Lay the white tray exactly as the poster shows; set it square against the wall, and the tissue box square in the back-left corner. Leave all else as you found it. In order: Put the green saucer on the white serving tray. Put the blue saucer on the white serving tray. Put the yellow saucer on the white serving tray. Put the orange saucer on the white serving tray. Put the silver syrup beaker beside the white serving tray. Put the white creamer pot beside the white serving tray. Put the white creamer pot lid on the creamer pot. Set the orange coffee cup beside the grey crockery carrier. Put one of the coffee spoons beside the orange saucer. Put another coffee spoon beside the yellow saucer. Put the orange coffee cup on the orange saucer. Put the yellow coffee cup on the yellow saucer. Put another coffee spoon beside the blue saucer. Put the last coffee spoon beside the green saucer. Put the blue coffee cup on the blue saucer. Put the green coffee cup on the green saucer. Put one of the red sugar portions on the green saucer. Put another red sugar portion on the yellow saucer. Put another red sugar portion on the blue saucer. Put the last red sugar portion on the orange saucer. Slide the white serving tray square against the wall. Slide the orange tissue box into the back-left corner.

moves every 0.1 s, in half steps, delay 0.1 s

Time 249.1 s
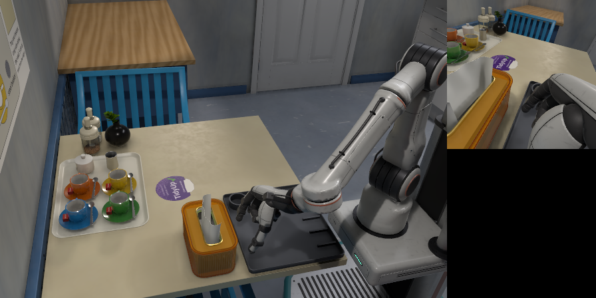C533 R521705467461591489474500597067t521506677i521627678m509562605r486557594l470555584e626594500

R460498488
R467498492500498504500
R467498494
R457496489498500504500
R444498486498500504500
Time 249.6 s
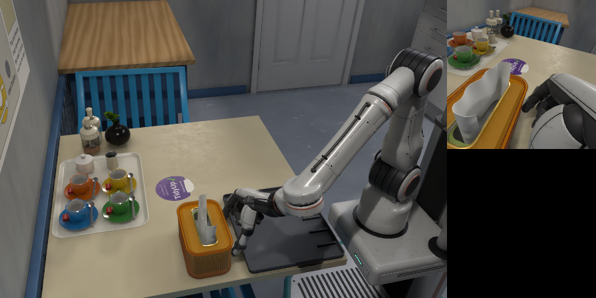C533 R510705464459591489473500596067t521506677i521627678m509562605r486557594l470555584e619595495

R434498483499500506500
R427498480499500506500
R425498480499500506500t501500500
R425498480499500506500
R425498480497500508500i501500500
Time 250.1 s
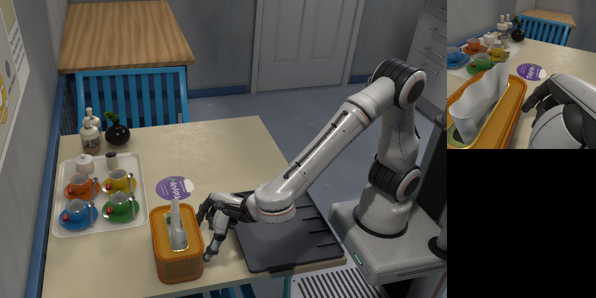C533 R492705459456589488473499596067t521506677i521627678m509562605r486557594l470555584e608598489

R425498480
R425498480499500506500i501500499
R425498478499500508500
R427498480497500508500
R427498480497500508500
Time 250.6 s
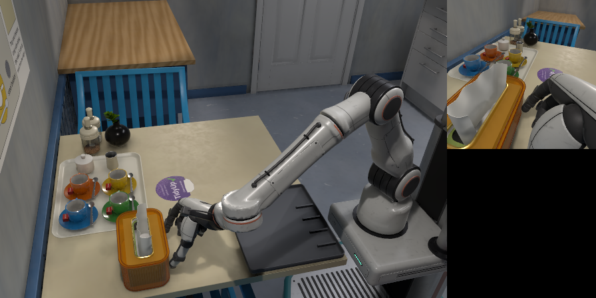C533 R469705452452587487474500597067t521506677i522627677m509562605r486557594l470555584e592608480

R427498480
R425496480499500506500i500500501
R426496482497500508500
R426498482497500508500i499500501
R428498482497500508500
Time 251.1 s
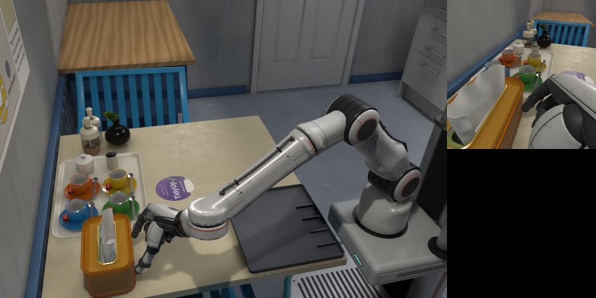C533 R448705447448584486474500597067t521506677i521627678m509562605r486557594l470555584e579620475

R427498480499500508500
R434498483499500508500t500503500i500498500
R442498486t500507500i501494500m500500497r500500497l500501498
R457498491496498504500t500510500i501491500m500499495r500500496l501500496
R471496493498498504500t501507500r500500496l501501496
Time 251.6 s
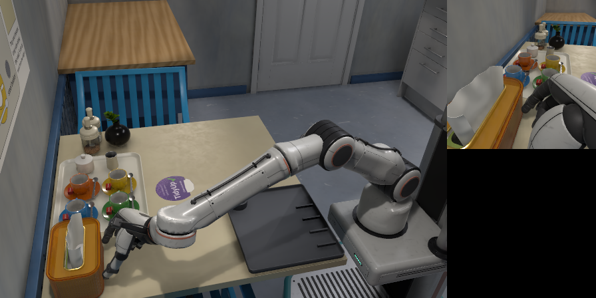C533 R431705442445582486474500597058t521512677i521622678m509562602r486557591l470556582e568634470

R488496499t500501500i500499500m500500495r500500496l501501496
R498498500t501496500i500504500m500501505r500500503l500500503
R500496502498500502500t500491500i500508500r500500503l500498504
Rr500500503
Rt500496500m500500501r500500502l500500502
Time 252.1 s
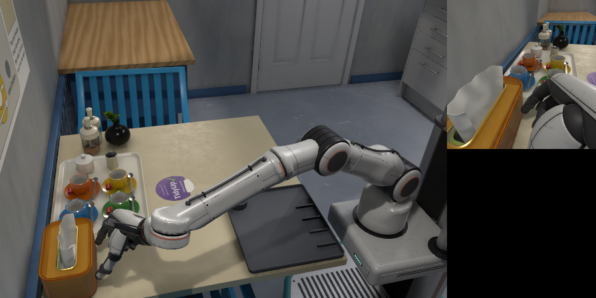C533 R429705442443581485474500597066t521507677i521626678m509562606r486557592l470555584e567635470

R502492502t500497500i500503500
R506466501500498500500t500492500i500508500
R514436502502496498500t500487500i500513500
R535418506503494494500t501487500
R555418510503490488500t500487499i500512498
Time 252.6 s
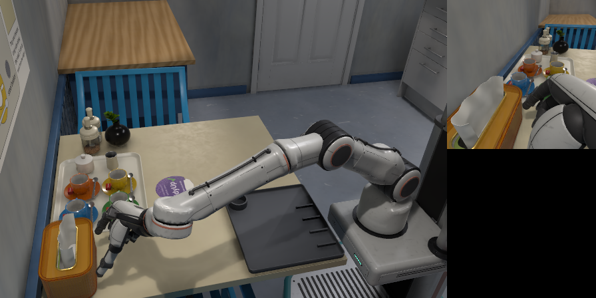C533 R431696442444582485472499596084t521495677i521639679m509562606r486557594l470555585e569632471

R572430512504484483500
R584444513508482479500t500495499i500506498
R596462514510480477500
R604474513510478477500
R606484514512478477500
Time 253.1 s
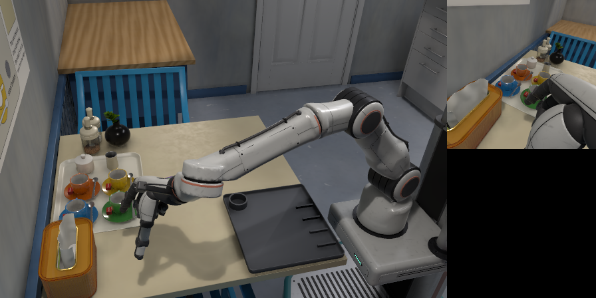C533 R456681445463591482455499589100t521484675i521648676m509562606r486557594l470555585e588610481

R604490513512478477500
R586498511510482479500
R561500509508486485500
R533502504
R512500503502498496500
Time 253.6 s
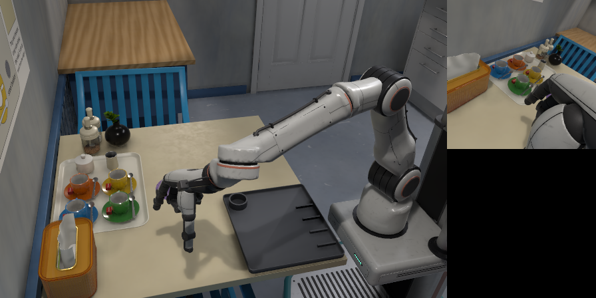C533 R477680447478596485442500582100t521484675i521649676m509562606r486557594l470555585e601602486

hold
hold
hold
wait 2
R502496504
hold
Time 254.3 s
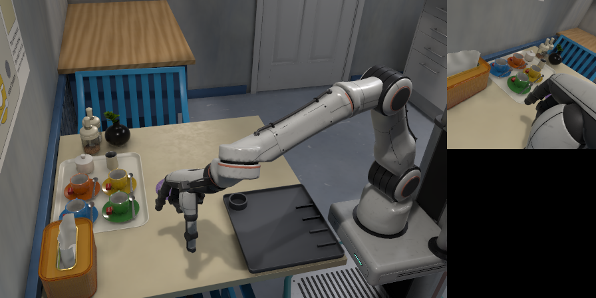C533 R477680447479597486443500582100t521484675i521649676m509562606r486557594l470555585e600602486

hold
hold
hold
hold
hold
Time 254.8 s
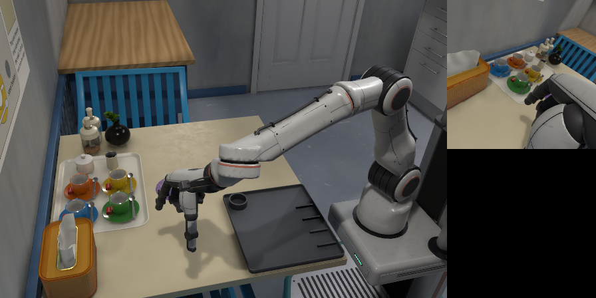C533 R477680447479597486443500582100t521484675i521649676m509562606r486557594l470555585e600602486

hold
hold
hold
hold
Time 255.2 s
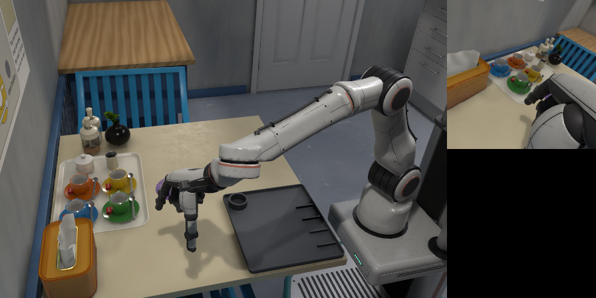C533 R477680447479597486443500582100t521484675i521649676m509562606r486557594l470555585e600602486

hold
hold
hold
hold
hold
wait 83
done
